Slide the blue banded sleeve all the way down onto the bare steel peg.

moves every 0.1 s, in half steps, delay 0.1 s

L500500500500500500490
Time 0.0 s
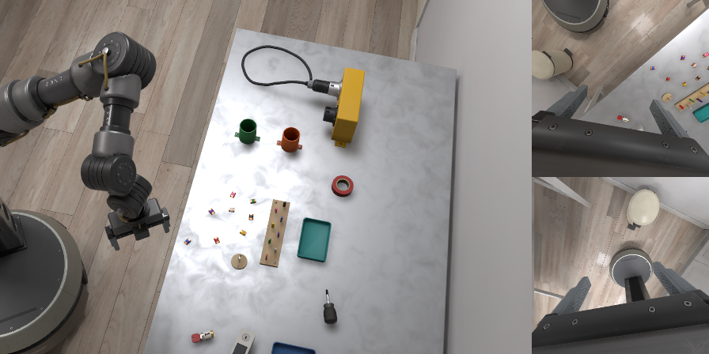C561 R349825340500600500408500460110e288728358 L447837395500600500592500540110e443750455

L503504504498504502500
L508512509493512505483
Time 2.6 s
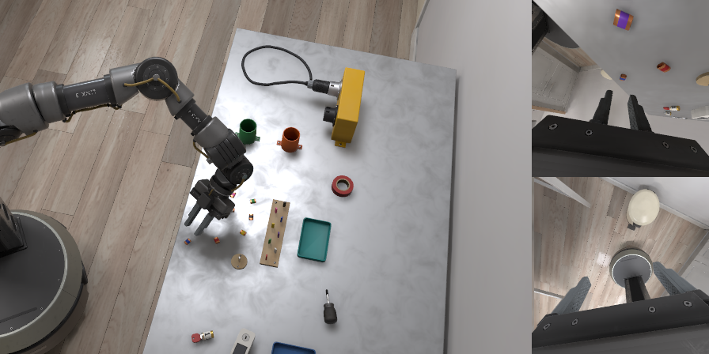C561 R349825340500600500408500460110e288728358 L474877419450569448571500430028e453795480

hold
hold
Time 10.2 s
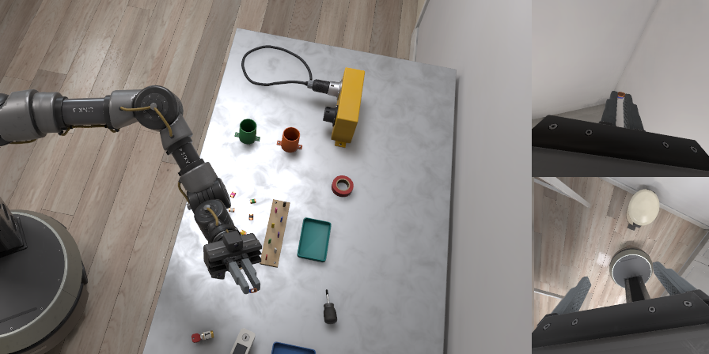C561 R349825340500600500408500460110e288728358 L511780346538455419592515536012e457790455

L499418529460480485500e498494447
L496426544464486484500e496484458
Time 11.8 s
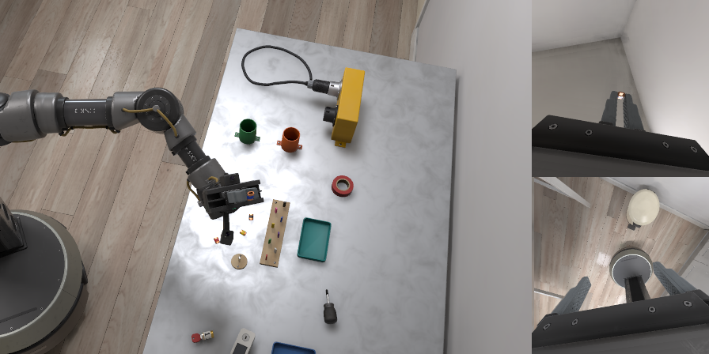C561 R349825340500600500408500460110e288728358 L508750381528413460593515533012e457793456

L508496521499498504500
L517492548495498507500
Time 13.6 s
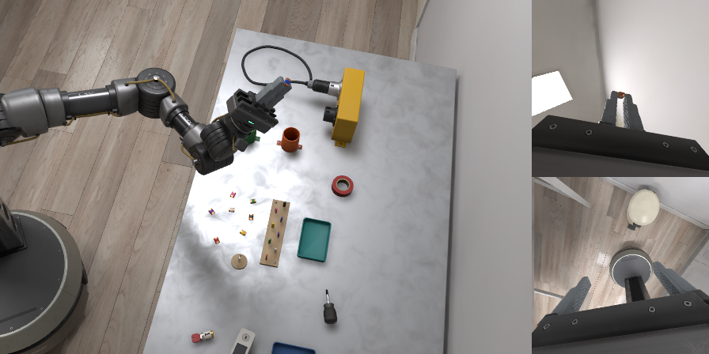C561 R349825340500600500408500460110e288728358 L527760455564428525575566500012e449817486

L515538534461502510500e500560457
L515540526463502509500e498566447
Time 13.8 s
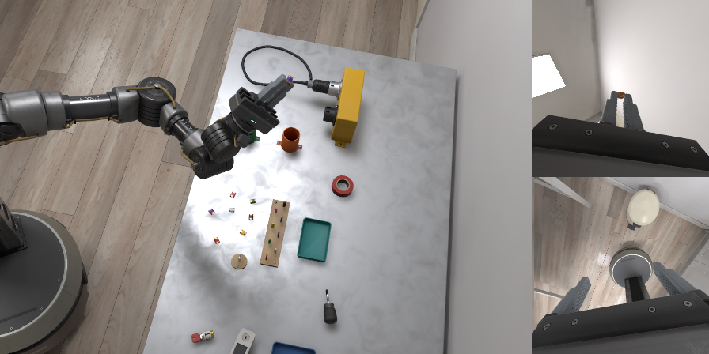C561 R349825340500600500408500460110e288728358 L529764459567434535573568490012e449823483

L514540520465502509500e499562439
L513542516463502509500e497554433
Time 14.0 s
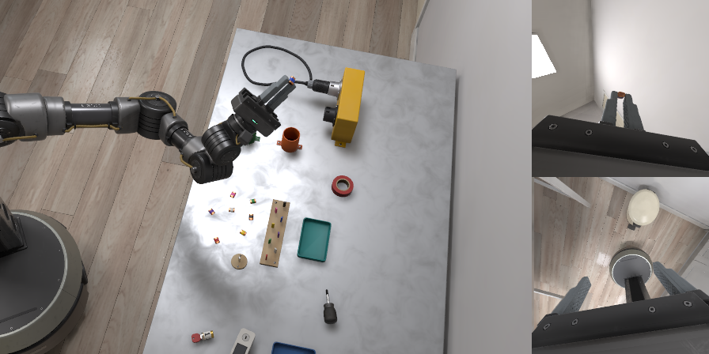C561 R349825340500600500408500460110e288728358 L530767461568440541571569483012e449829478

L514542510461502510500e497548421
L513542502463502509500e495544411
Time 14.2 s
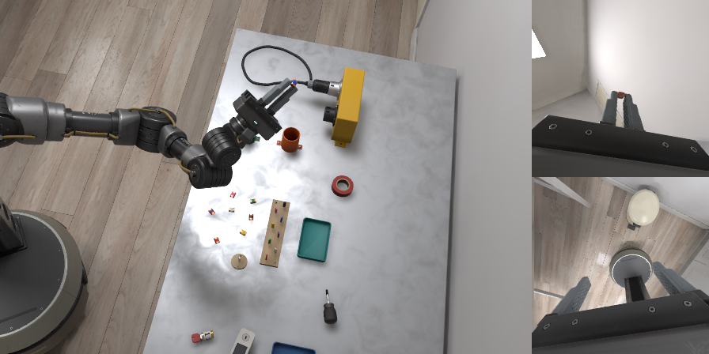C561 R349825340500600500408500460110e288728358 L532772463571448548568568473012e449835471

L511546496463504509500e492542404
L509548492463504509500e489534400
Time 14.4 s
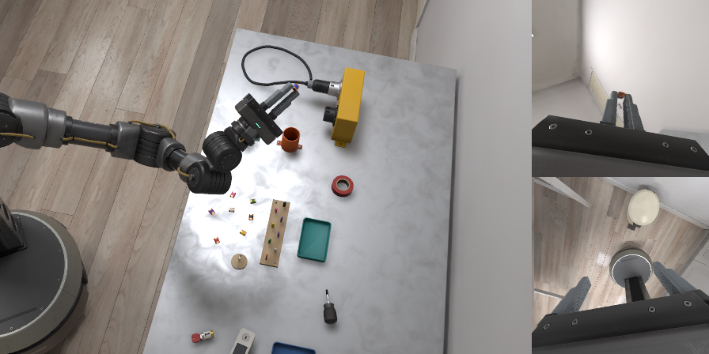C561 R349825340500600500408500460110e288728358 L534778463573460555565565461012e448840462

L508552486463504509500e486526397
L504558481463504509500e483516403
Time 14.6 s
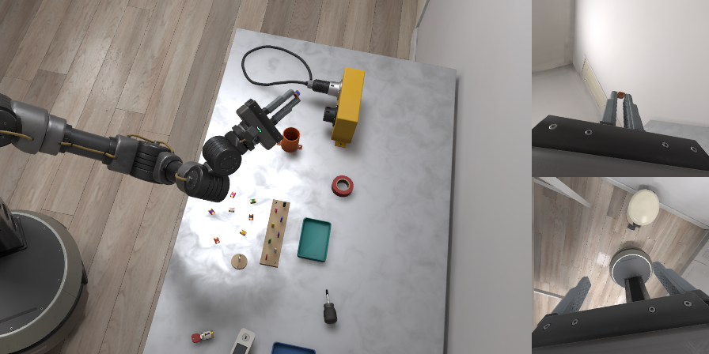C561 R349825340500600500408500460110e288728358 L535783462576470559562561451012e447844451

L501564473463504509500e480512406
L498572468463504509500e476510409
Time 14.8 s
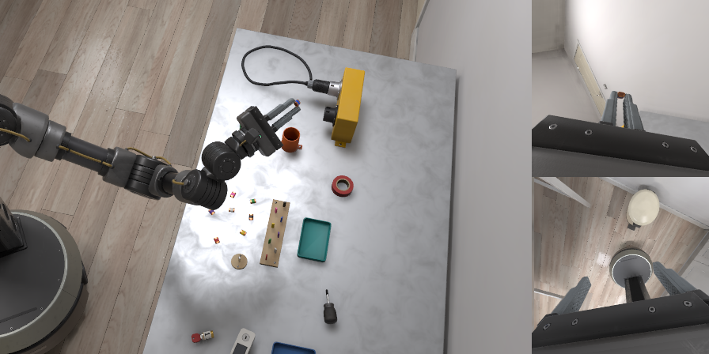C561 R349825340500600500408500460110e288728358 L536789460577481560559556442012e446846441

L494578458463504511500e469510404
L489582453463504511500e467508411
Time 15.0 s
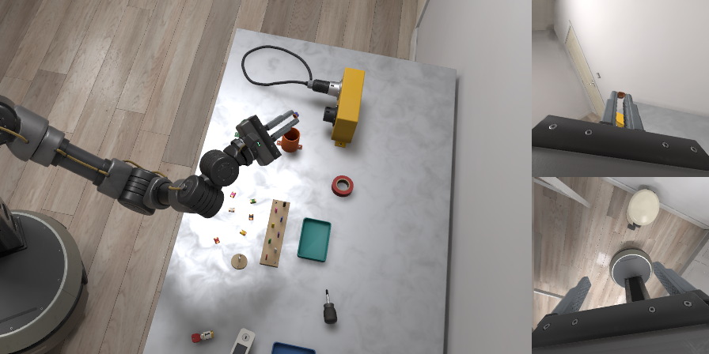C561 R349825340500600500408500460110e288728358 L535797456579492561556550434012e443847431

L484588446464504513500e460508410
L479592445466504513500e454506409
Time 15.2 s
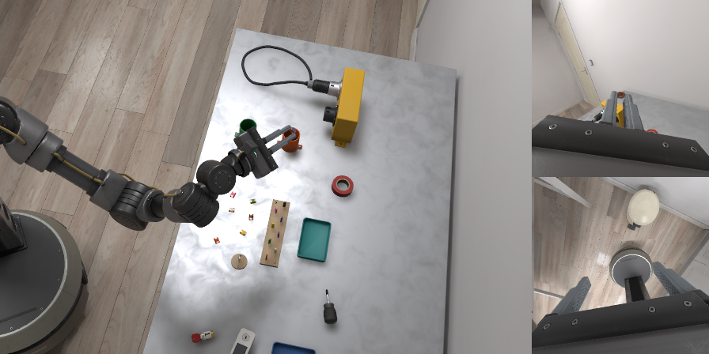C561 R349825340500600500408500460110e288728358 L534804452580501560554545428012e439848421

L474594440468504514500e449506414
L470592439470504514500e446502421
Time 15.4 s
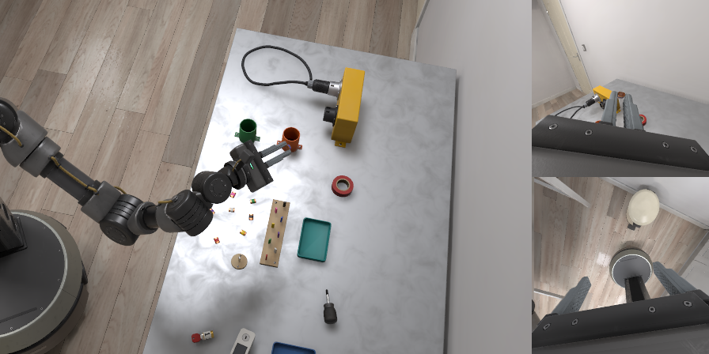C561 R349825340500600500408500460110e288728358 L532814446581512558550538422012e435849412

L466590437472504514500e445500427
L464588438472504514500e449502438
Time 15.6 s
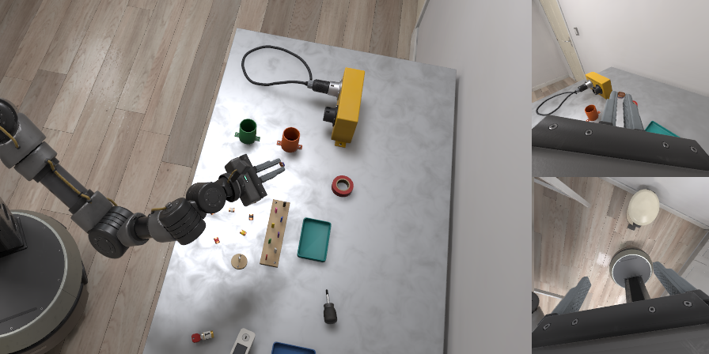C561 R349825340500600500408500460110e288728358 L529826438581524554547530417012e429849404

L462586438474502515500e449496438
L460584439474502515500e451494444
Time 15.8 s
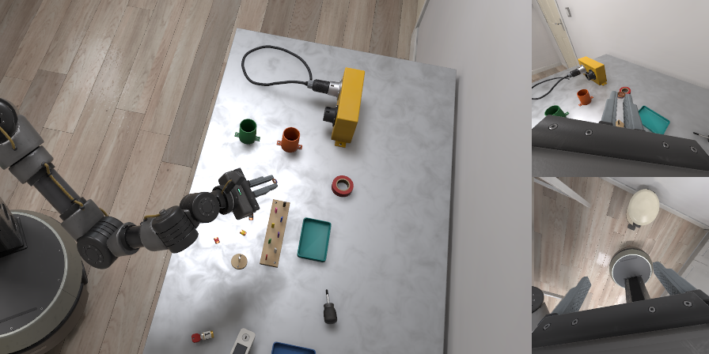C561 R349825340500600500408500460110e288728358 L525835432580533550544524413012e423850397

L455582435475502517500e446490443
L451582436477502517500e445488447
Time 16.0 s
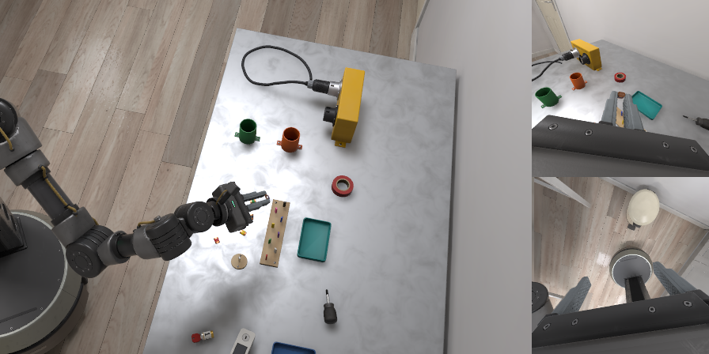C561 R349825340500600500408500460110e288728358 L521842427579540547543519412012e418849391

L449580436479502516500
L447578437479502516500
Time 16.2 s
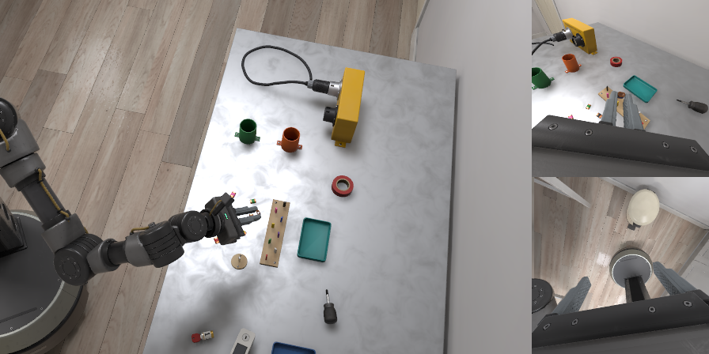C561 R349825340500600500408500460110e288728358 L515853418576551541541513410012e412848385

L446578439479502518500e449488459
L446574439479502518500e449484459
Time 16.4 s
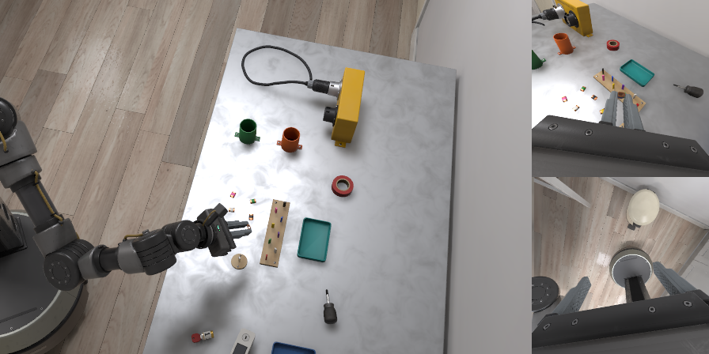C561 R349825340500600500408500460110e288728358 L509861412573558537539508408012e407848382

L446566443483502516500
L452558452484502513500
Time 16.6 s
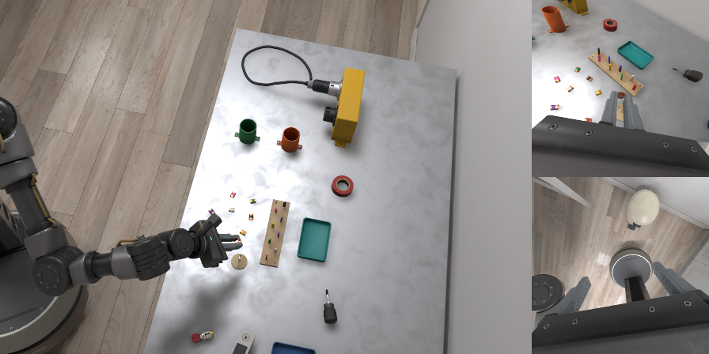C561 R349825340500600500408500460110e288728358 L504869405569565531538504408012e401846377

L465542466488502510500
L480528479493500507500
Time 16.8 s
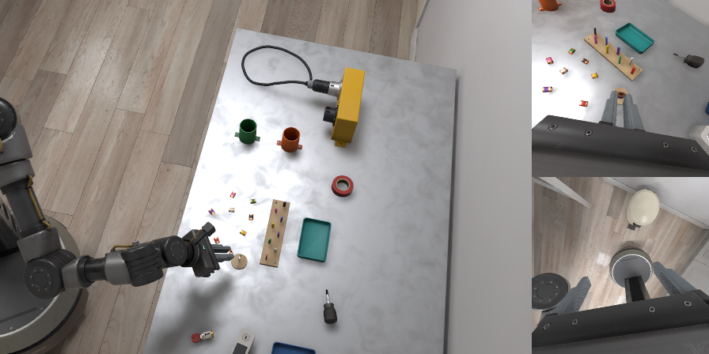C561 R349825340500600500408500460110e288728358 L499875401567569527537501407012e397847376

L490514490497500505500
hold
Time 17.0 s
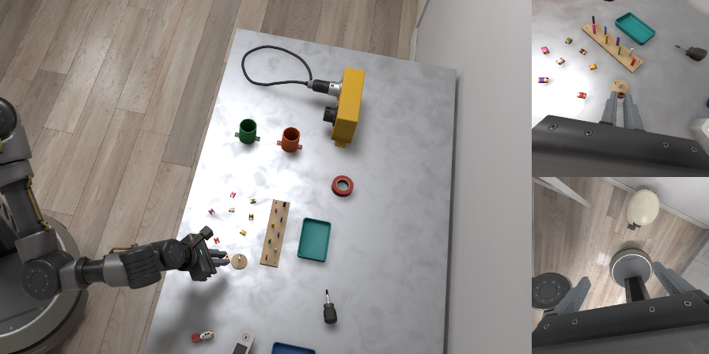C561 R349825340500600500408500460110e288728358 L497877399565572526537500407012e395847375

hold
hold
hold
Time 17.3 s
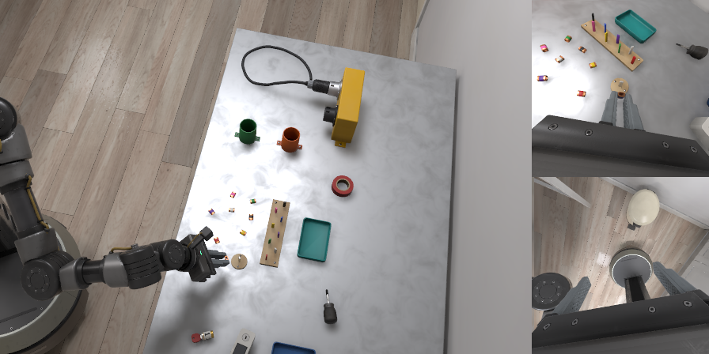C561 R349825340500600500408500460110e288728358 L497877399564572526537500407012e395847375

L513502506
L525504512500498500500
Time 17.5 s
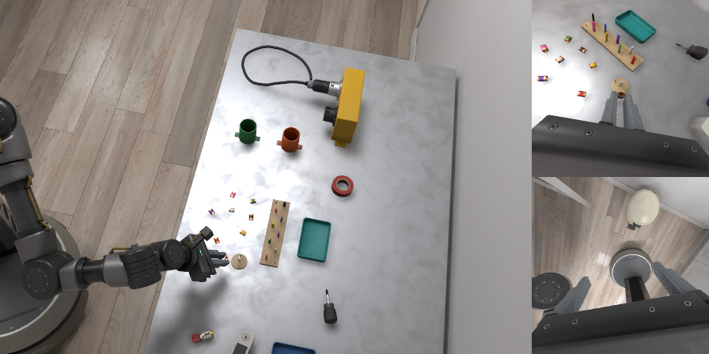C561 R349825340500600500408500460110e288728358 L497877399565572526537500407012e395847375

L533508514
L533508514498496500500
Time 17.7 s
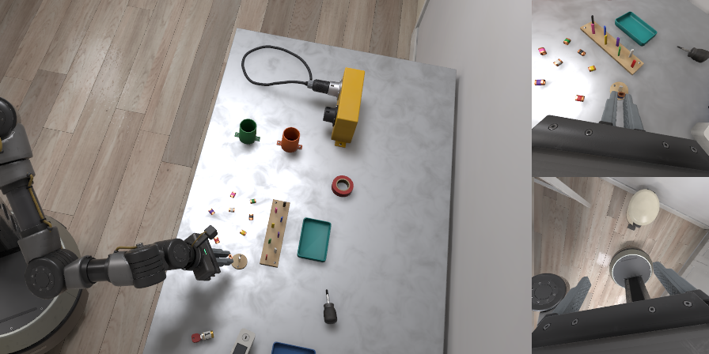C561 R349825340500600500408500460110e288728358 L499878400564572526538500407012e398846376

L527506511
L518504507
